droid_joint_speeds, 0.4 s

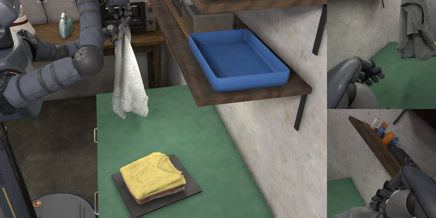R joints 113 18 -65 95 75 -82 48, 509 63 1378, 26 16 -95, 79 52 31, 0, tips 15 37 125, 21 49 125, 7 49 126, -13 47 122, -28 49 109. L joints 29 50 -4 75 110 -90 -42, 514 354 1030, -14 -55 -82, -63 69 -35, 57, tips 15 -11 124, 21 -83 125, 4 -83 125, -13 -83 122, -28 -86 109. Torso joints 747. Base. Camera 387 -1309 1856, 17 81 -56, 98 -22 -2

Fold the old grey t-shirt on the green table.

[-0.13, 0.08, 0.13, -0.04, 0.20, 0.16, -0.45, 1.00, 0.000, 0.000, 0.000, 0.000, 0.000, 0.000, 0.000, 0.000, 0.000, 0.000, 0.000, 0.000, 0.000, 0.000, 0.000, 0.00, -0.03, -0.04, -0.09, 0.05, 0.01, 0.32, 0.40, 0.000, 0.000, 0.000, 0.000, 0.000, 0.000, 0.000, 0.000, 0.000, 0.000, 0.000, 0.000, 0.000, 0.000, 0.000, 0.000, 0.000, 0.000, 0.000]
